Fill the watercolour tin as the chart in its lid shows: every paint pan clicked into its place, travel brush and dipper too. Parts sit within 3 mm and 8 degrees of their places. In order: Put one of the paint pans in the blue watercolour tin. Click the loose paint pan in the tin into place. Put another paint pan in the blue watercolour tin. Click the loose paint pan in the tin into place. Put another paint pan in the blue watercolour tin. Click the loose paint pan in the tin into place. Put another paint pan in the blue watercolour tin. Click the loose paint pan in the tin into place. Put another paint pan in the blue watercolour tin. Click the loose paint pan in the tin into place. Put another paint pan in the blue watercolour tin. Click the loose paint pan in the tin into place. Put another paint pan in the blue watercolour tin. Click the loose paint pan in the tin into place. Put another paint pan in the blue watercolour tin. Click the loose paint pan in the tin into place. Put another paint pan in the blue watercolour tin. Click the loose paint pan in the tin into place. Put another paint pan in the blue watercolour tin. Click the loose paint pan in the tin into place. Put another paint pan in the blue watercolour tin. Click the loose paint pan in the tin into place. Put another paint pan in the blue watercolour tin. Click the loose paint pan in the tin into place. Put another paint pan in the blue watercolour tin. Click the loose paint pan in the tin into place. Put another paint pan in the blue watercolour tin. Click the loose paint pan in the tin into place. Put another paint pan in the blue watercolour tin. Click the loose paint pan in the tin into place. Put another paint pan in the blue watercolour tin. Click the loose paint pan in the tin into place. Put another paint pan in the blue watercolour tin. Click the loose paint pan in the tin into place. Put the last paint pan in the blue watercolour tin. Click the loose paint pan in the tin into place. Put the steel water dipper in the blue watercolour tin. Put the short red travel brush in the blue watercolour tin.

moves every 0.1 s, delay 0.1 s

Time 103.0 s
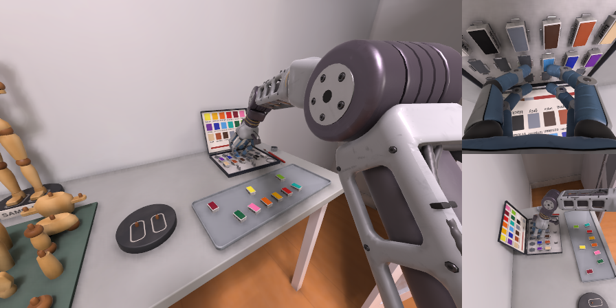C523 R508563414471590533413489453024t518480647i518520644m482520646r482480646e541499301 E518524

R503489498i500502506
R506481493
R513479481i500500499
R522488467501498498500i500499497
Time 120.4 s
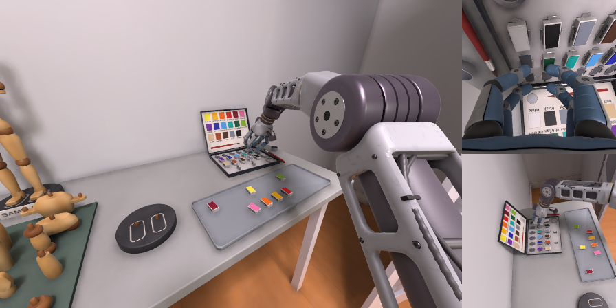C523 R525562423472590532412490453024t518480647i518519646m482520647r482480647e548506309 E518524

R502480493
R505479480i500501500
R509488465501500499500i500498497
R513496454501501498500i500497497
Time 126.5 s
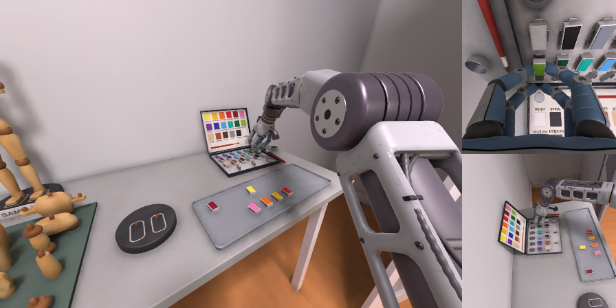C523 R529564425479591537413500451016t518485647i518517646m482510645r482490645e548505308 E518524

R500504500t500499500i500501500m500503501r500497501
R500502500i500501500m500503500r500497500
Rt500499499i500502500m500503500r500497500
Rt500499499m500503500r500497500
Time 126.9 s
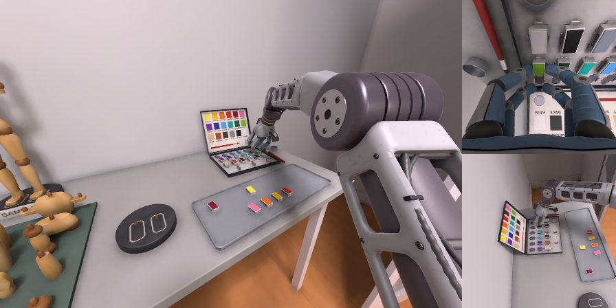C523 R529565425479591537413500451018t518484647i518517646m482513645r482487646e548505308 E518524

Rt500497499i500505500m500504500r500496500
R500499500t500497500i500506500r500496500
R500496500i500507500
R500490500i500507501
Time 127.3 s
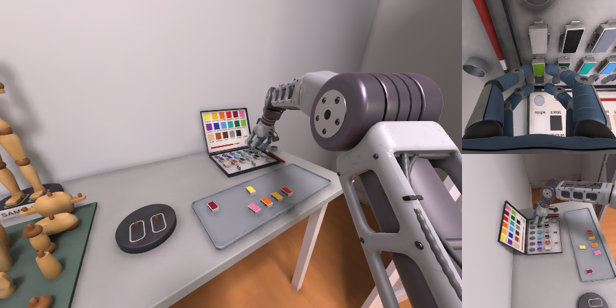C523 R529564425479591536413500451023t518481646i518520646m482517645r482483646e548505308 E518524

R502487501t500498500i500507501m500502500r500499500
R512489506499500503500t500494500i500505501m500506501r500494501
R521495511498501505500i500502500m500507501r500494501
R518500510498501504500i500499500r500494501
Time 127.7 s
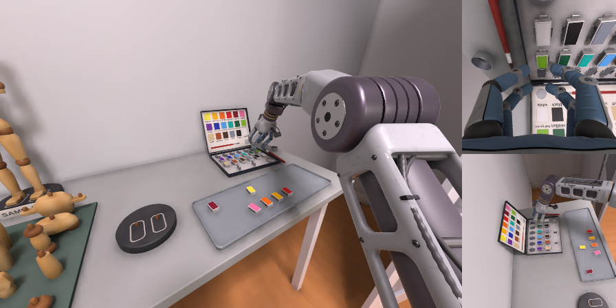C523 R535560428476591535412495452036t518475647i518527647m482522646r482478646e550508311 E518524

R507503504t500499500
R500507501m500502500
R499511500
R498516500
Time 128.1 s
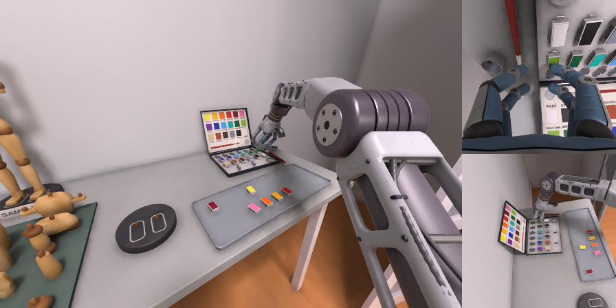C523 R535562428475590535412495452034t518475647i518524646m482525646r482476647e551510312 E518524

R498521500
R499521501
R500520501i500503503
Ri500504505
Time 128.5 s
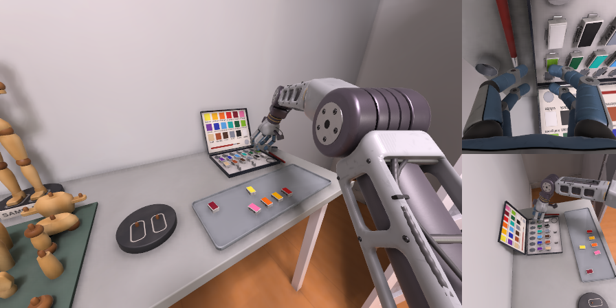C523 R534563428474590535412493452032t518475647i518522643m482525646r482476647e551510312 E518524

hold
Ri500505506
R502511501t500503500i500503505m500497500r500504500
R502500501t500505500i500501504m500496500
R500489498i500500503
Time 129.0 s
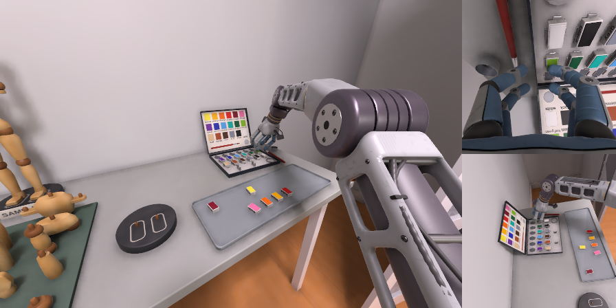C523 R535563428475591534412493453030t518477647i518523646m482523646r482478647e551511313 E518524

R497479492i500497501
R493477479t500505499i500493498m500493498r500508498
R490487464501501499500t500499500i500498500m500499500r500501500
R486496452t500499500r500499500
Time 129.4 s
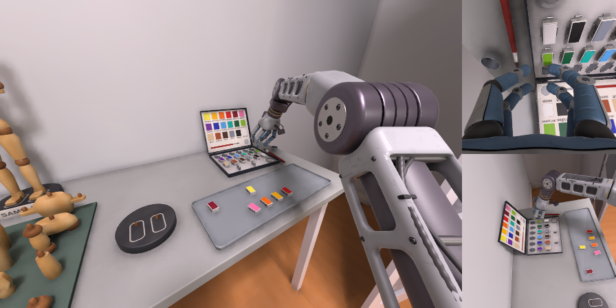C523 R532556421476590535412495453022t518482646i518519646m482518645r482483646e550501304 E518524

R485500448501502499500
R484502448
R485502448500501499500
R485503448499501499500
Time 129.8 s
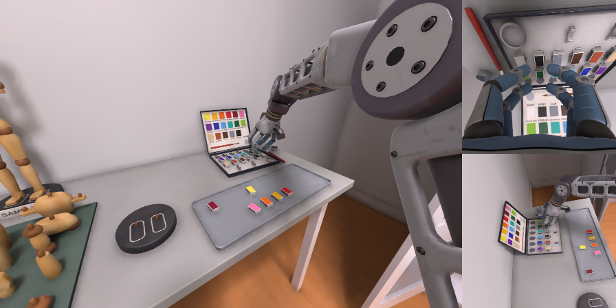C523 R527556402477590537411496454025t518480646i518521647m482520646r482480646e548486283 E518524

R485502448499502499500
R485503448
R484502448500501499500
R485502448500501499500
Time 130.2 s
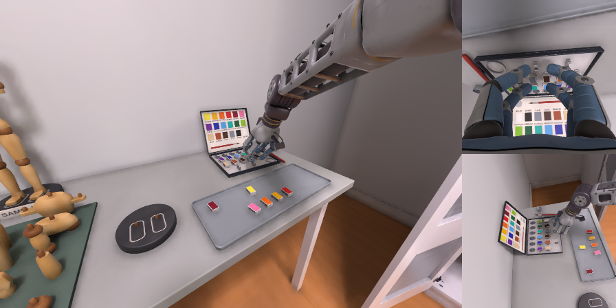C523 R521557381479590537410497456025t518480646i518521647m482520646r482480646e547477264 E518524

R485501448500501499500
R485502451500501499500
R486502455500502499500
R489502463
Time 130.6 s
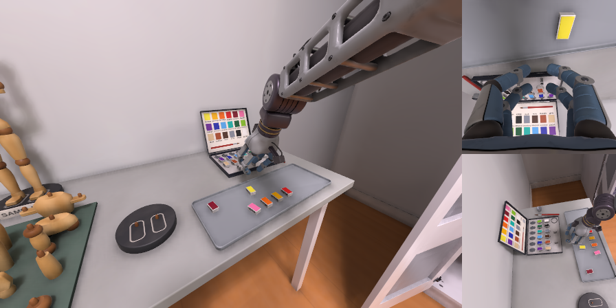C523 R516558361481590539409499458025t518480646i518521647m482520646r482480646e548473246 E518524

R492501472
R495501483499501500500
hold
hold
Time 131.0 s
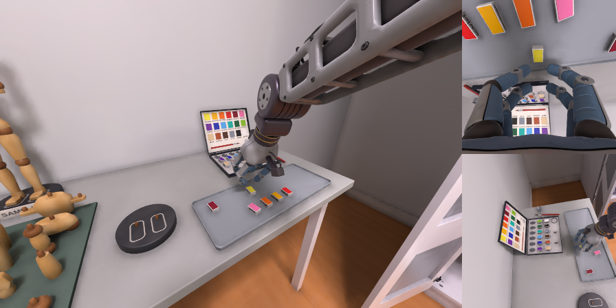C523 R513558350483590539408499460025t518480646i518521647m482520646r482480646e549472240 E518524

hold
hold
R501508500
R502516501500499499500
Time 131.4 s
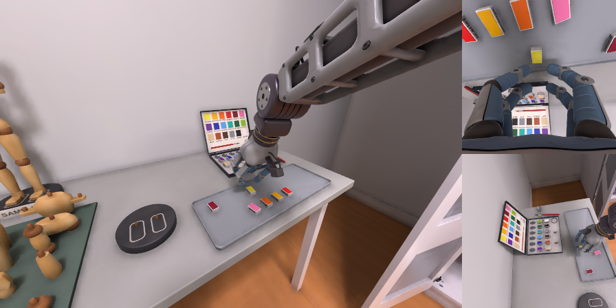C523 R513559350482591539408499460025t518480646i518521647m482520646r482480646e549472240 E518524

R502518501
R501515500t500501500i500498500m500499500r500501500
R500511500t500504500i500495500m500496500r500505500
R500507500i500495500
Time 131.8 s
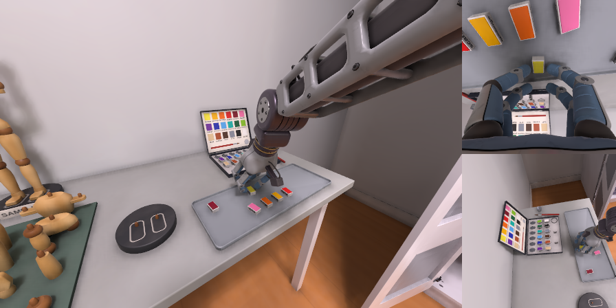C523 R513565350483591538409500459022t518481646i518519647m482519646r482481646e548472242 E518524

R500503500t500504500i500496500m500496500
Rt500509497i500486495m500487495r500513495
Rt500520491i500470485m500472486r500528486
Rt500526486i500462477m500466479r500534479
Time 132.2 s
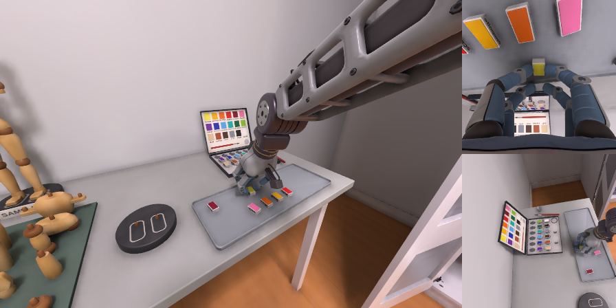C523 R513566351483591538409500459013t518485646i518514646m482505642r482495642e548472243 E518524

Rt500521490i500469484m500480489r500520489
R500496500t500516493i500478490m500488495r500512494
R500488500t500513495i500482493m500492497r500508497
R497478506t500510497i500485495m500496499r500505499
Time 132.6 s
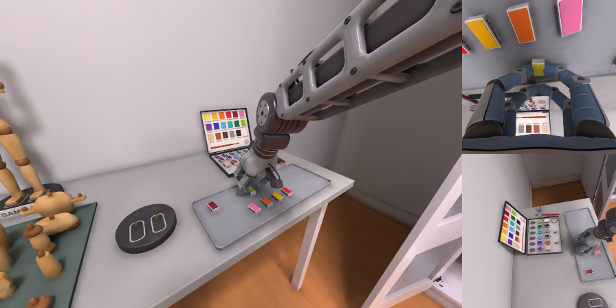C523 R513563351483591538409500459014t518485646i518515646m482506643r482494643e548472242 E518524

R492473516500499500500t500506498i500491497m500501501r500499501
R488478525t500504498i500493498m500503501r500498501
R487489528500499500500t500504498i500495498m500504501r500496501
R486498528t500504499i500496499m500504501
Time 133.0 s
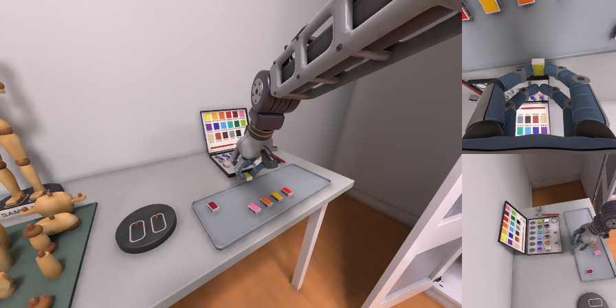C523 R509556360483591538409500458015t518484646i518515646m482509644r482491644e547473248 E518524

R486501527501499500500i500495499m500502501
R486501527t500506498i500492498m500499500r500501500
R487501528500499501500
R487501528500499501500t500505498
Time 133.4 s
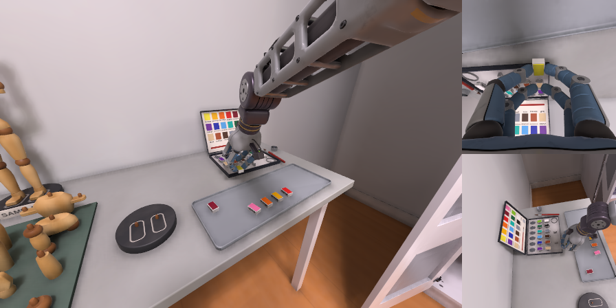C523 R503556370482591538410500457015t518485646i518516647m482510644r482491644e543476259 E518524

R487501527i500493497m500500501r500500501
R487501527501499500500t500504499i500494498m500501501r500498501
R487501527
R486501527500499500500r500499500
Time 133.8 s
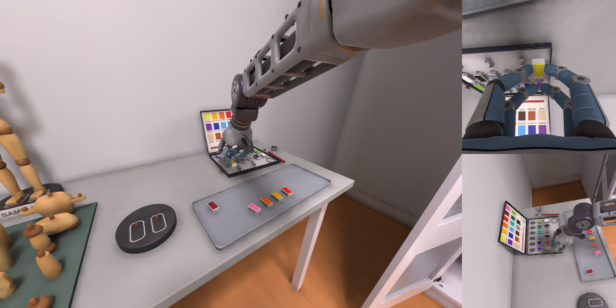C523 R497557382481591538410500456015t518484647i518516647m482510645r482490645e539480269 E518524

R486501527
R486502528500499500500t500504499m500501500
R487501527t500503499i500495498m500502500r500499500
R487501527i500496499r500498501
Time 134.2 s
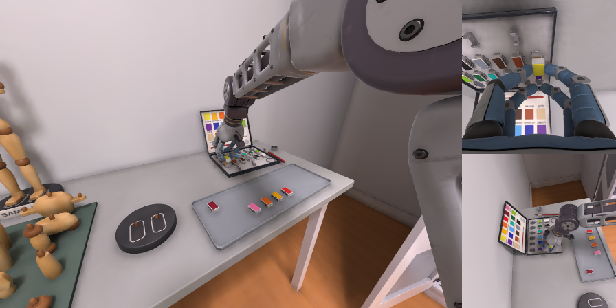C523 R492557392481591537411500455016t518484647i518516647m482511645r482490645e535486280 E518524

R487501527501499500500t500502499m500502501
R485502531m500502501r500498501
R483501536r500499500
R483502535500499500500t500503499m500500499
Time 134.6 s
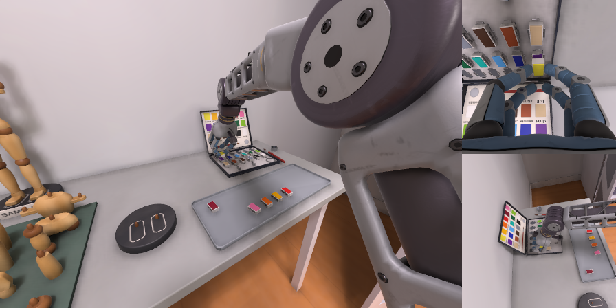C523 R485558406481591537411500454016t518484647i518516647m482513646r482488646e530494292 E518524

R486501528500498500500t500504499i500494498m500498499r500501499
R491501517t500505499r500502499
R496500508
hold
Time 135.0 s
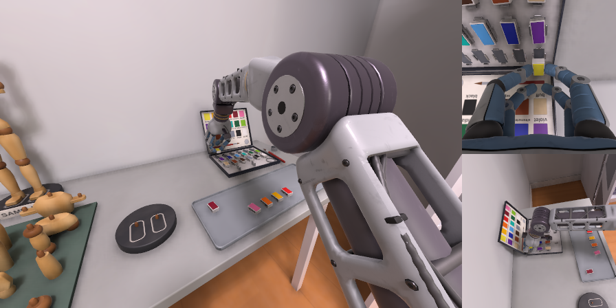C523 R482558412480591537412500452015t518484647i518516647m482511645r482489645e527502300 E518524

hold
hold
R499508499500499500500t500503498i500495498m500501500r500499500
R499516499t500502499i500496499m500502501r500498501
R499517499
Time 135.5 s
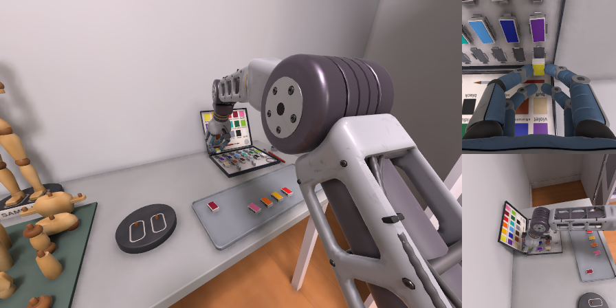C523 R482560412480591537412500452016t518484647i518516647m482511645r482489645e527502300 E518524

R500511499t500502499i500497499
R500507499t500501500i500499500m500499500r500501500
R500505500t500500499i500501500m500499499r500501499
Rt500499500m500500499r500500499
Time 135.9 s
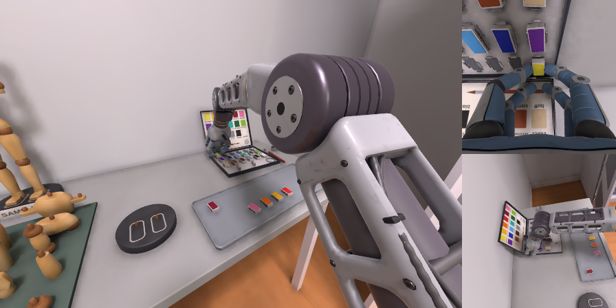C523 R482564412480591537412500452017t518483647i518516647m482512646r482488646e527502300 E518524

Ri500501500
Rt500499500i500502500m500502500r500498500
Rt500497500i500504500m500504500r500496500
R500498500t500496500i500506500m500504500r500496500
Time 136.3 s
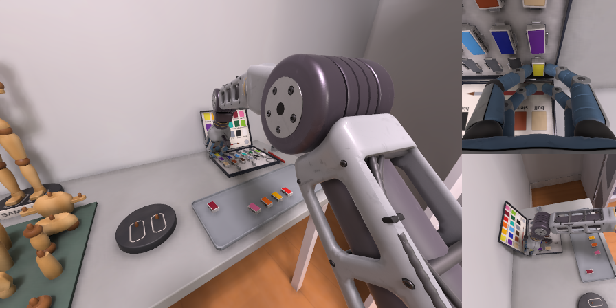C523 R482565412480591537412500452019t518482647i518517647m482513645r482488645e527502300 E518524

R500495500t500498500i500506500
R500490500t500499500i500506500
R502487501500500501500i500503500
R511490506498500505500i500499500m500502501r500498501
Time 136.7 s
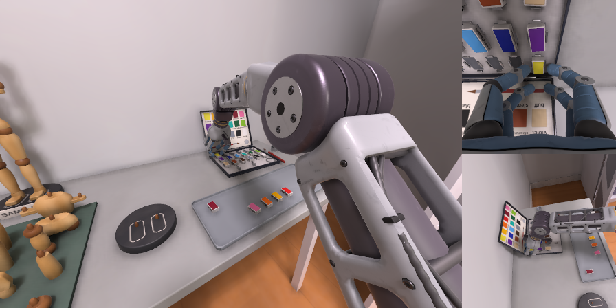C523 R482562412480591537412500452028t518479647i518523647m482516645r482484645e527502300 E518524

R520496510496500508500m500503501r500497501
R517506509497500507500m500503501r500496501
R506511504499500503500m500503501r500497501
R498519501
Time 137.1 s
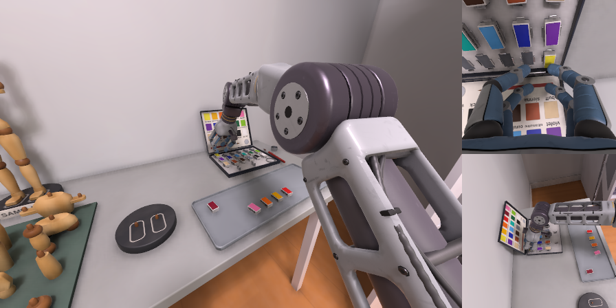C523 R487561415472590533413491452026t518479647i518521647m482519646r482481646e531504303 E518524

R498520500
R499521500
hold
Ri500503505
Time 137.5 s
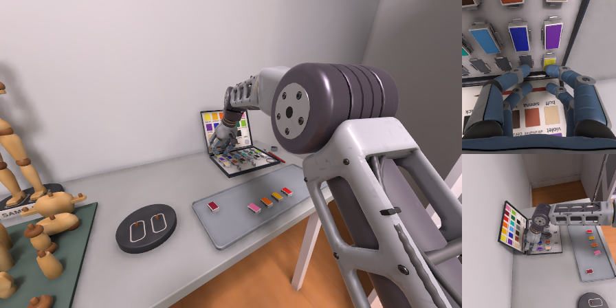C523 R486563415471590534413490452023t518479647i518518643m482520646r482480646e531504303 E518524

R501518501i500504506
Ri500505506
Ri500505506
R501512501i500506506
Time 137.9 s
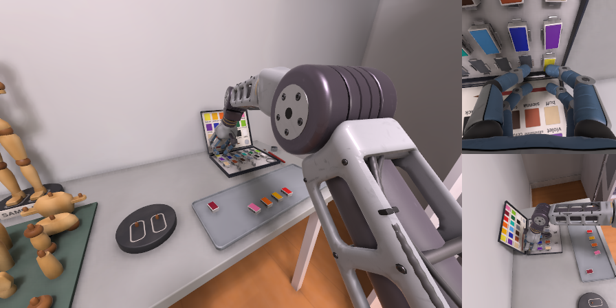C523 R486563415471590533413489452023t518479647i518518644m482520646r482480646e531504304 E518524

R501500500i500506507
R502489497i500507506
R505481491
R512479480i500501500
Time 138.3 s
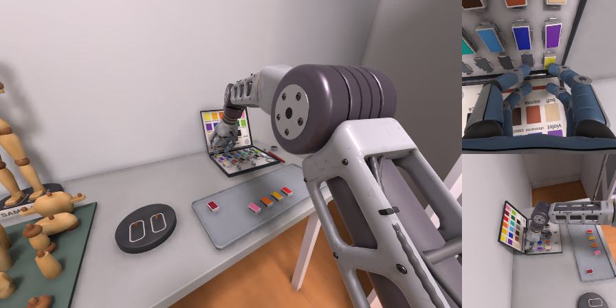C523 R487559414472590533413490452029t518479647i518524650m482520646r482480646e531502302 E518524

R521488466501499499500i500497497
R526496455501499498500
R529500451i500498497
R529501452501499498500i500499499
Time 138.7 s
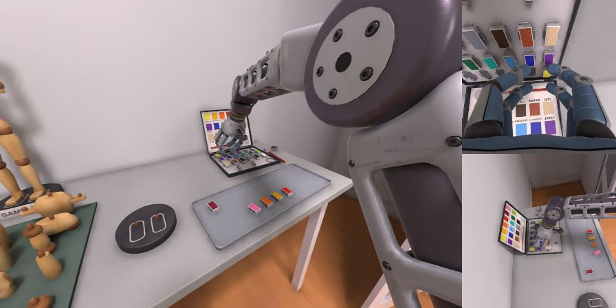C523 R497556398473590534413493451026t518479647i518521647m482520646r482480646e538488285 E518524

R529502452
R528502452500499498500
R528502452
R528502452500499498500
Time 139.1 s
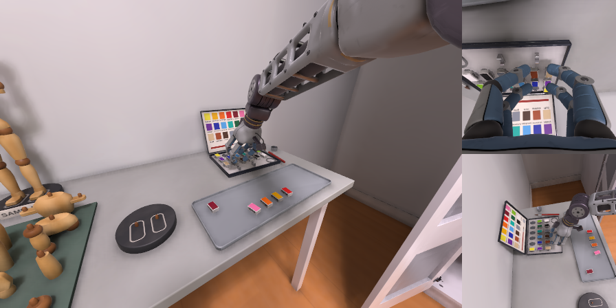C523 R509557378474590535414495450026t518479647i518521647m482520646r482480646e544478266 E518524

R529502452
R529502452500499498500
R529502452
R527501454500499498500
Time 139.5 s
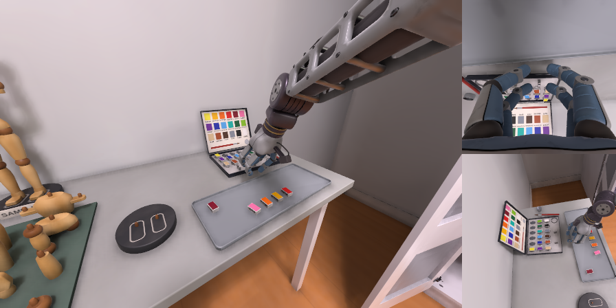C523 R521558359476590536414497449026t518479647i518521647m482520646r482480646e549473247 E518524

R524501458500499498500
R520501466500499498500
R515501474500499498500
R509501484
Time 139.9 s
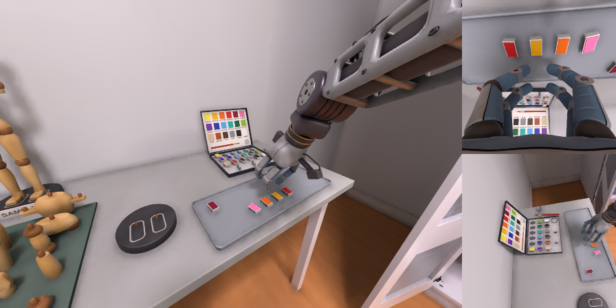C523 R530558345477590536415499448026t518479647i518521647m482520646r482480646e552471233 E518524

R504500493
hold
hold
hold
R501509501
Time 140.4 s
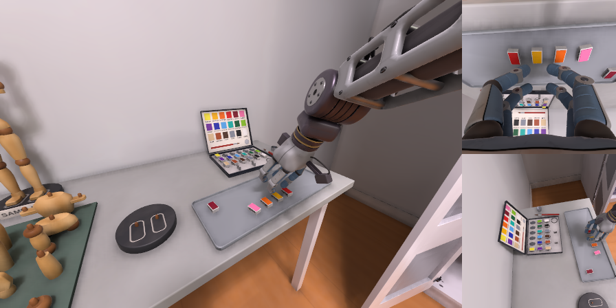C523 R531558343478591536415500448026t518479647i518521647m482520646r482480646e552471231 E518524

R502517502
R501519501
R500514501t500502500i500498500m500499500r500501500
R500510500t500505500i500494500m500496500r500504500
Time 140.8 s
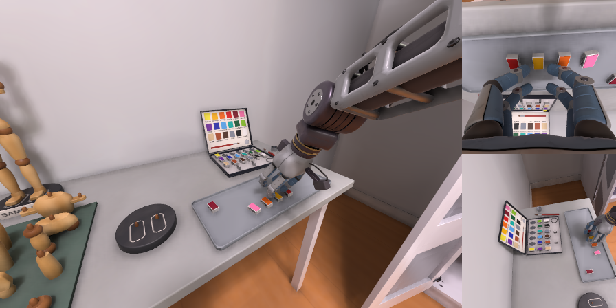C523 R531564343478591536415500448026t518479647i518520647m482520646r482480646e552471234 E518524

R501507500t500505500
R500504500t500502500i500499500m500498500r500502500
Rt500509497i500486495m500487496r500513496
Rt500519491i500473487m500475488r500525488
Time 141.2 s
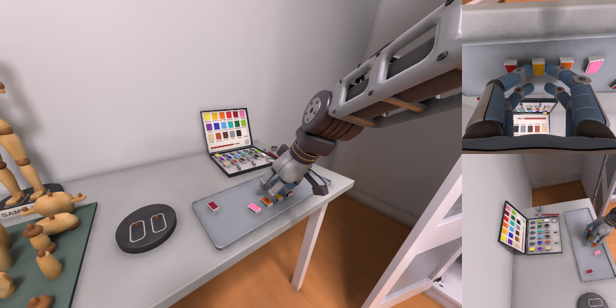C523 R531566343478591536415500448016t518484647i518516646m482515646r482485646e552471234 E518524

Rt500524488i500467482m500469483r500531483
Rt500520490i500472486m500482490r500518490
R500497500t500516493i500477490m500488495r500512495
R500490500t500514494i500480491m500491496r500509496
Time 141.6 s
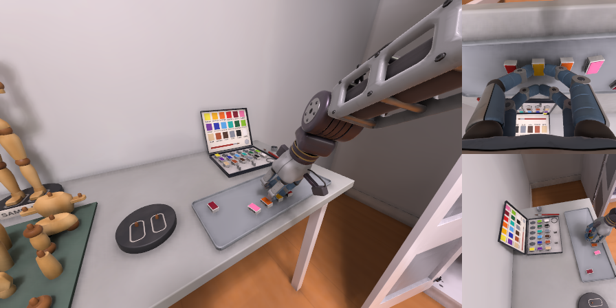C523 R531566343478591536415500448013t518486646i518514646m482505642r482495642e552471234 E518524

R497481505t500511496i500484494m500495498r500505498
R493474513t500506498i500490497m500501501r500499501
R486478525500501500500t500505499i500493499m500503502r500497502
R480488537m500503501r500497501
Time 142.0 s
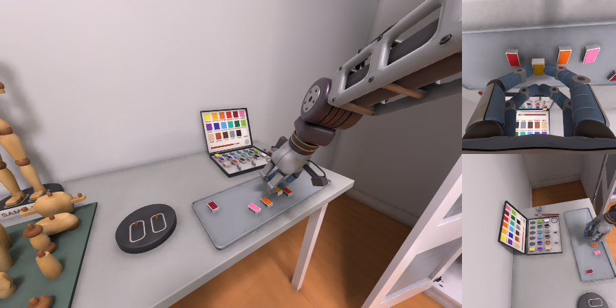C523 R529558347478591536415500448015t518485646i518515646m482507643r482493643e551472236 E518524

R475499546t500505499i500493498
R474502548t500504499i500494498m500503501r500497501
R473502548501501500500
R473501548
